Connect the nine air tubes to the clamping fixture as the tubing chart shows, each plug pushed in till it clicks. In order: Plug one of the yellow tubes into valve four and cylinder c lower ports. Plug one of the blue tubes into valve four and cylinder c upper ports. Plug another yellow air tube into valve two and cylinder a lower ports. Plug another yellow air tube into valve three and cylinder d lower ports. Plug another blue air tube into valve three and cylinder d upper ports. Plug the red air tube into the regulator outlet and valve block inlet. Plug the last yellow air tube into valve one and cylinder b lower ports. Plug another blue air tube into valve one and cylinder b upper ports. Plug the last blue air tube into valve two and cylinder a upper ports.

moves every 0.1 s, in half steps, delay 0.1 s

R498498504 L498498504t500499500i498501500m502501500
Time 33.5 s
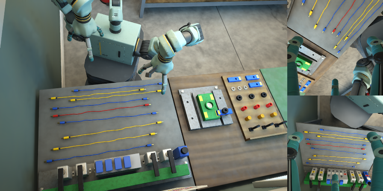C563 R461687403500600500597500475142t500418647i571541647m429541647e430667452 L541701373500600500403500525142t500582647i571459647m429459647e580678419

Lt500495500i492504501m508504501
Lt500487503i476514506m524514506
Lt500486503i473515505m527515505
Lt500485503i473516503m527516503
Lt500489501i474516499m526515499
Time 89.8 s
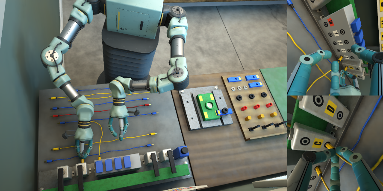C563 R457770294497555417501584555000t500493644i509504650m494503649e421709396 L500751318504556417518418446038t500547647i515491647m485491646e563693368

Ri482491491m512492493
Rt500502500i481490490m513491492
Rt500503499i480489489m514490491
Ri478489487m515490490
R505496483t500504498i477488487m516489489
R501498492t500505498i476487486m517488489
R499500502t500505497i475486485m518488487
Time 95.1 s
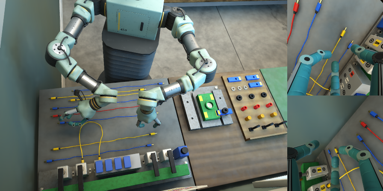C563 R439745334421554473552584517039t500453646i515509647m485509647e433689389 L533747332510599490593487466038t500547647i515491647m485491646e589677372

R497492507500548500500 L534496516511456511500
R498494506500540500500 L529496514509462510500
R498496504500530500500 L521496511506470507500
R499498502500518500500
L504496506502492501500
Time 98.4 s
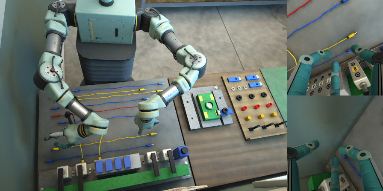C563 R428744309417554487553584508039t500453646i515509647m485509647e426687359 L528746327503600501599497515038t500547647i515491647m485491646e576676375

hold
hold
hold
hold
hold
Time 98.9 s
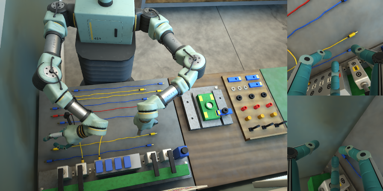C563 R427745308417554487554584509039t500453646i515509647m485509647e426687359 L528747326503600501599496515038t500547647i515491647m485491646e576676375

R496500500 L497498501
R488512488 L501502498
R479528472500500496500 L503506493
R471546455502500486500 L506512485
R468554448504500474500 L508516480
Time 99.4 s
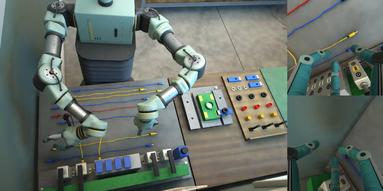C563 R426747306417555487554584509039t500453646i515509647m485509647e426690359 L528747326503600501599496515038t500547647i515491647m485491646e575677375

R469548455506500466500 L510518476
R476538464506500459500 L510518476
R484524476505498457500 L509520478
R490518483504498454500 L509520478
R492514488504500454500 L509520478
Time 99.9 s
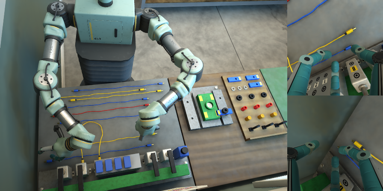C563 R422757297432573491572568512039t500453646i515509647m485509647e421699359 L530751321503600501599496515038t500547647i515491647m485491646e574681373

R494512489506500455500 L507522477
R493510491506500455500 L507522477
R495508491506500455500 L507522477
R494508493506500455500 L507522479
R493508495506500455500 L507522479
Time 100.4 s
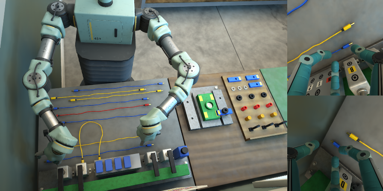C563 R421761294459591494590541514039t500453646i515509647m485509647e412700360 L532757315503600501599496515038t500547647i515491647m485491646e572685371

R495508496506500455500 L506524481
R495506496505500457500 L506524481
R497504497505500463500 L502520484
R497502501503500473500 L503516488
R498500504502500484500
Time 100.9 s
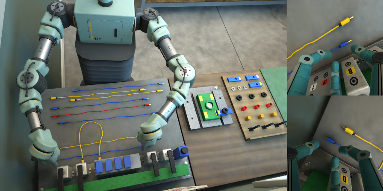C563 R421763291490599498598511515039t500453646i515509647m485509647e407702361 L533762311503600501599496515038t500547647i515491647m485491646e569690369

hold
L499498502
hold
hold
hold
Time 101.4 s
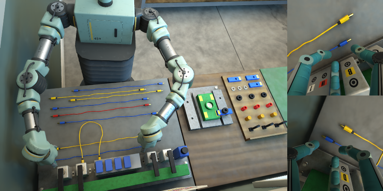C563 R421763291497600500599503515039t500453646i515509647m485509647e407702361 L533763309504600501599496515038t500547647i515491647m485491646e568691369

hold
hold
R501496509 L502496505
hold
R501496509
hold
L499498502
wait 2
R501518507494498498500 L501522503
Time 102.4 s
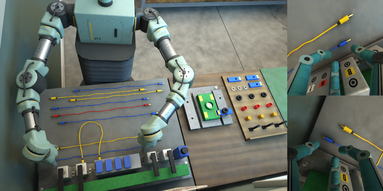C563 R421763292497600500599503515039t500453646i515509647m485509647e406702361 L534763310504600501599496515038t500547647i515491647m485491646e568691369

R503540508489498495500 L504544502
R503554508487498495500 L504560502
R504552506 L503556499498502499500
R502538505494498498500 L502546501
R502524505 L501532503
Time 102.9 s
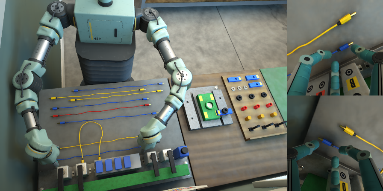C563 R422771292499600494599502516039t500453646i515509647m485509647e400707363 L534772309504600501599496515038t500547647i515491647m485491646e567696369

R500510504 L503520503
R500504504 L500512504
R500500504
hold
Lt500499500
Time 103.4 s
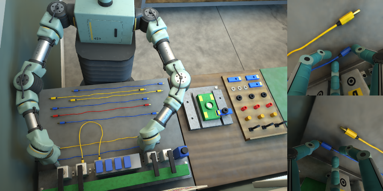C563 R422775292499600493599502517039t500453646i515509647m485509647e400710363 L534777309504600500599496514039t500548647i515491647m485491646e567700369

Lt500498500
L501498503
Lt500498500
hold
hold
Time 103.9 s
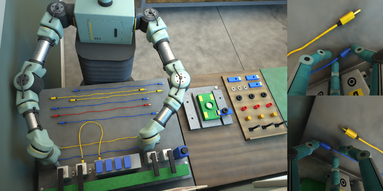C563 R422775292499600493599502517039t500453646i515509647m485509647e400710363 L534777309504600500599496514038t500546647i515491647m485491646e567700369

R501496503 Lt500501500
Lt500502500
Lt500503501
Lt500503501
Lt500503501
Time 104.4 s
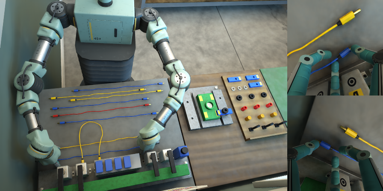C563 R422775291499600493599502517039t500453646i515509647m485509647e401710363 L534777309504600500599496514038t500547647i515491647m485491646e567700369

Lt500502500
Lt500500499
Lt500498499i493504500m506504501
Lt500496498
Lt500495499m506503500
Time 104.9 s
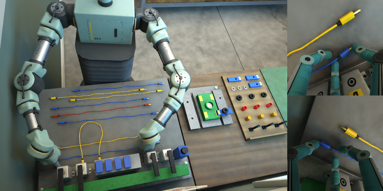C563 R422775291499600493599502517039t500453646i515509647m485509647e401710363 L534777309504600500599496514036t500548646i513492647m487493647e567700369

Lt500495499
Lt500497501i499501500
Lt500500502
Lt500503502
Lt500506502
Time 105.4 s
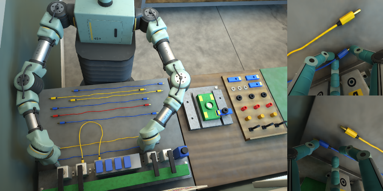C563 R422775291499600493599502517039t500453646i515509647m485509647e401710363 L534777309504600500599496514026t500544647i508495647m491495647e567700369

Lt500508501
Lt500508500
Lt500505498
Lt500498499
Lt500495499
